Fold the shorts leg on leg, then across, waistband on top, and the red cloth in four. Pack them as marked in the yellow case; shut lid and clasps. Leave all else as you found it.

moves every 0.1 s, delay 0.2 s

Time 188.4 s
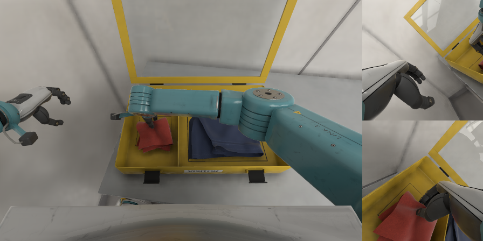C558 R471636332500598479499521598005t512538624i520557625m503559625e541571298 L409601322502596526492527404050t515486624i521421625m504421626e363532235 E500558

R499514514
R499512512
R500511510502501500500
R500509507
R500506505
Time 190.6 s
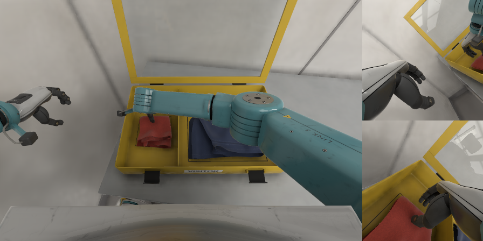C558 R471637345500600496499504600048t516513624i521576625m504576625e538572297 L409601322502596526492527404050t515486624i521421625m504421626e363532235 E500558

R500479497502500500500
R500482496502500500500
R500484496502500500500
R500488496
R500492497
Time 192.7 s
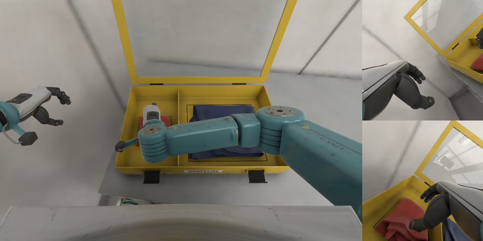C558 R471629322479593529499470595068t515505625i521588625m504588625e554584292 L409601322502596527492527404050t515486624i521421625m504421626e363532235 E500558

R499522494505499503500
R498519500e497505495
R497514503e496502499
R498510503e497501499
R499506502
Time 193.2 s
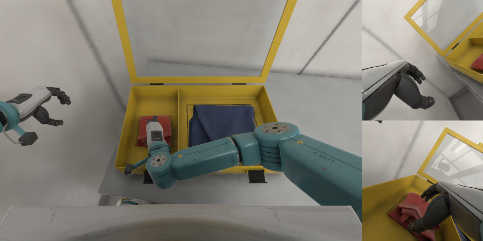C558 R470638320474590536499462593073t515503625i521591626m504591625e554589287 L409601322502596526492527404050t515486624i521421625m504421626e363532235 E500558

hold
hold
hold
R499499501
R498499503
R495499504500500501500
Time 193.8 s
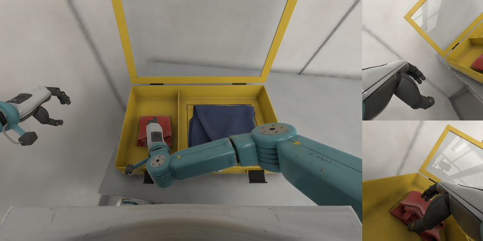C558 R470640321474590536499463593073t515503625i521591626m504591625e553589287 L409601322502596526492527404050t515486624i521421625m504421626e362532235 E500558

R494498505
R491498504
R489499503e492503496
R489500503e491505494
R489501503e491505493
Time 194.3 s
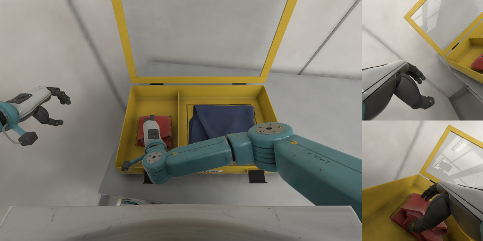C558 R466639323474590536500463593073t515503625i521591626m504591625e550589287 L409601322502596526492527404050t515486624i521421625m504421626e363532235 E500558

R488500502e490505493
R488501501e490505493
R488501501e490504493
R489501501e490504492
R490501500e491504492
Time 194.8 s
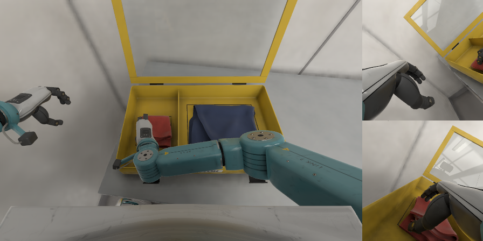C558 R460640324474590536500463593073t515503625i521591626m504591625e545591283 L409601322502596526492527404050t515486624i521421625m504421626e363531235 E500558

R491501500e492504492
R493501500e494504493
R495501500e496504494
Re499503496
hold
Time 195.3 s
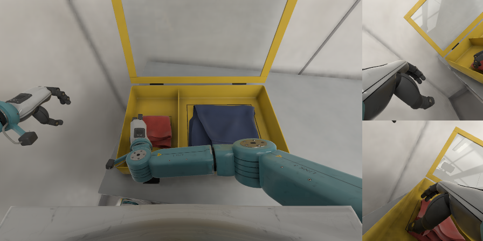C558 R456640324474590536500463593073t515503625i521591625m504591625e541593279 L409601322502596526492527404050t515486624i521421625m504421626e363532235 E500558

R500500500
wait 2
R500498498t500502500i500498500m500499500
R500496495t500500499i500499500e502504495
R501495492t500502500i500498500m500498500e503506492
R502494491t501509500i500493500m500495500e504506493
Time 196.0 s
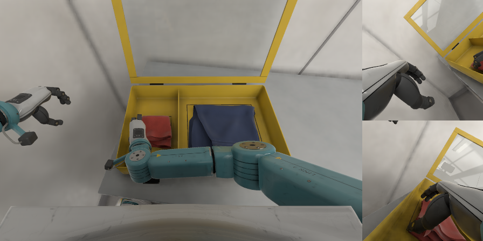C558 R455640323473589536500463593071t515504625i521590625m504590625e541594278 L409601322502596527492527404050t515486624i521421625m504421626e363531235 E500558

R503493491t500502500i500499500m500499500e506505496
R505494491t500509500i500495500m500497500
R509495492501499500500t500499500i500499500
R512496492t500506500i500495500m500497500
R514497493501500500500t500500499i500498500
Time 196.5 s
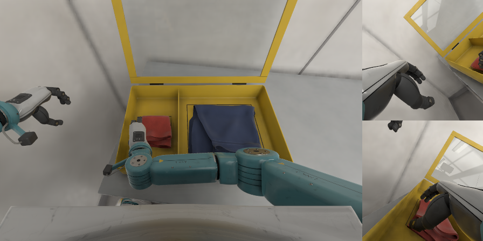C558 R458636318473589536499462593059t515511625i521584626m504586625e544597276 L409601322502596526492527404050t515486624i521421625m504421626e363531235 E500558

R515499495t500504500i500497500
R515503497502500500500t501515498i500490499m500494499
R514507499t500504500i500495500m500495500
R513510501502500500500t500501500i500497500m500495500
R510510504503500500500m500496501
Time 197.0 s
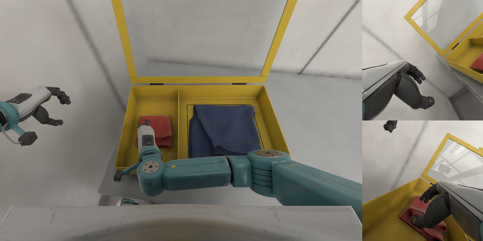C558 R465637316473588538499460592042t516521624i521576625m504580625e552599275 L409601322502596527492527404050t515486624i521421625m504421626e363531235 E500558

R506508509503500499500t500503500i500497500m501500500e504498503
R502505512503500500500t500499500i500499500m500499500e500496505
R500502514i500501500m500499500
R499501515502500500500
R499500514t500499500i500501500
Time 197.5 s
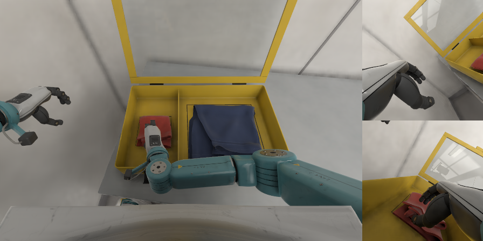C558 R468640321473586543499456590043t515518624i521575625m504578625e554598276 L409601322502596527492527404050t515486624i521421625m504421626e363532235 E500558

R499500512m500499500
R499500509
R499500507
hold
hold
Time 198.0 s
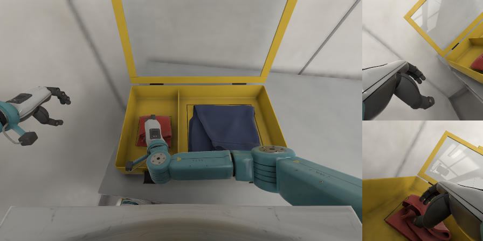C558 R468641327473586544499454589044t515517624i521576625m504576625e553597277 L409601322502596526492527404050t515486624i521421625m504421626e363532235 E500558

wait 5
R499500500
R498499500
R496497500
R494497501
R492497501500501500500
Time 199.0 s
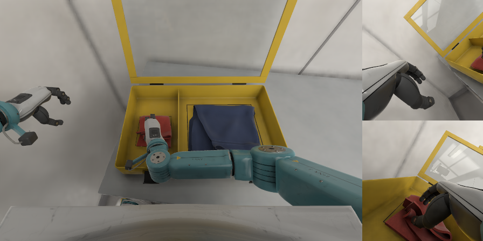C558 R467640327473586544499454589044t515517624i521576625m504576625e552597278 L409601322502596526492527404050t515486624i521421625m504421626e362532235 E500558

R490497501
R490497500
R490497500e490497503
R491498500
R490499499
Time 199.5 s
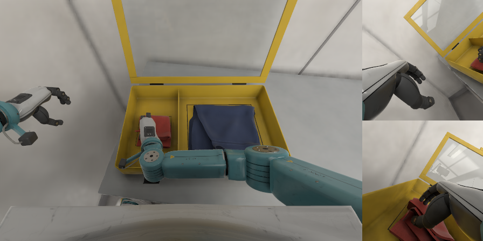C558 R462638327474586544500454589044t515517624i521576625m504576625e547596278 L409601322502596526492527404050t515486624i521421625m504421626e363532235 E500558

R490500498
R491502498
R492502498
R493503499e493502493
R494503498e494504492
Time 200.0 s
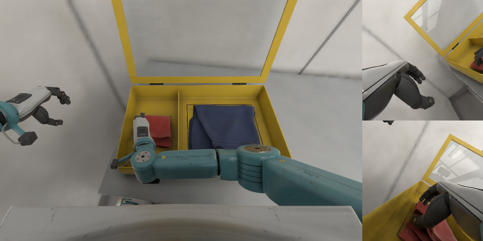C558 R458639327474586544500454589044t515517624i521576625m504576625e542596277 L409601322502596527492527404050t515486624i521421625m504421626e363531235 E500558

R496502499e496504493
Re499502496
R500501500
hold
hold
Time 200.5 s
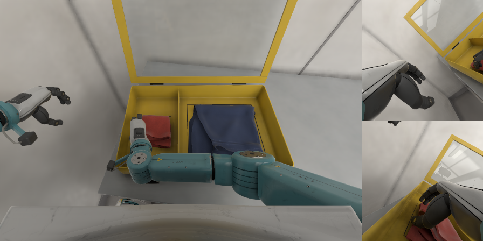C558 R456640326474586544500455589044t515517624i521576625m504576625e540597274 L409601322502596527492527404050t515486624i521421625m504421626e363531235 E500558

R501502500
R503504499
R503505496499500500500
R502503494498499500500
R501502489497500499500
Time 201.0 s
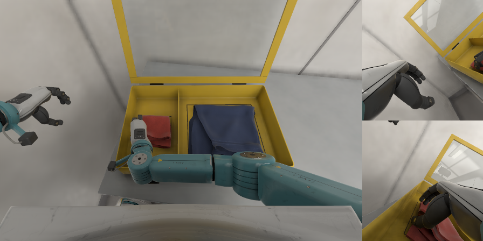C558 R456641325474586543500455589044t515517624i521576625m504576625e541598273 L409601322502596526492527404050t515486624i521421625m504421626e363532235 E500558

R500500486496500499500t500498500i500502500m500502500
R499495484496500500500
R501491487496500500500m500502500
R502489492496500500500
R503488497497500500500
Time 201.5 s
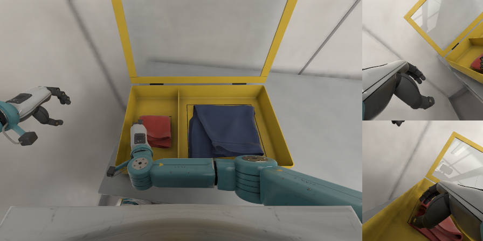C558 R457640318474589538499461592047t515516624i521578625m504578625e543599272 L409601322502596527492527404050t515486624i521421625m504421626e363532235 E500558

R505488499497500500500
R505487500t500499500i500501500
R505487500498500500500e505497507
R506486501498500500500
R507486502498500500500
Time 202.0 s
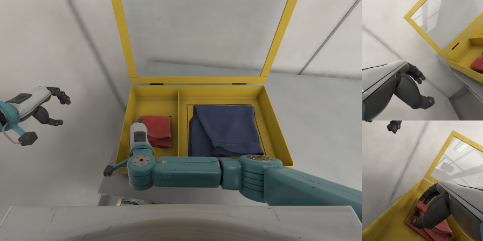C558 R459633317474591533499465594048t515515624i521579625m504578625e545599274 L409601322502596527492527404050t515486624i521421625m504421626e362532235 E500558

R507485502498500500500m500501500
R507485502e505495508
R506487502499500499500e505493511
R505491502499500499500e504494509
R503493502499500500500
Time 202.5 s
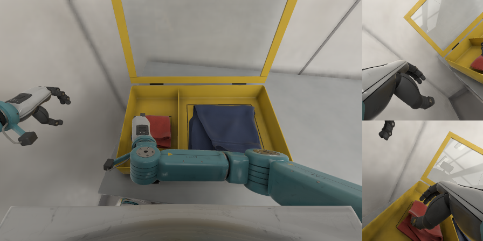C558 R462626318474591531499468595049t515515624i521579625m504579625e549597278 L409601322502596527492527404050t515486624i521421625m504421626e363531235 E500558

hold
hold
hold
R501502500499500499500
R503505501498501498500t500501500
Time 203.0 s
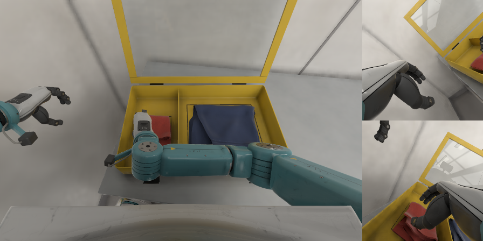C558 R463624319474592530499469595049t515515624i521579625m504579625e550596279 L409601322502596526492527404050t515486624i521421625m504421626e363531235 E500558

R504508501498501498500i500499500m500499500
R505510501497501497500i500498500m500498500
R506513502496501496500t500504500i500497500
R506515503496501495500t500502500i500498500m500498500
R505516503496501495500t500505500i500497500e498495506
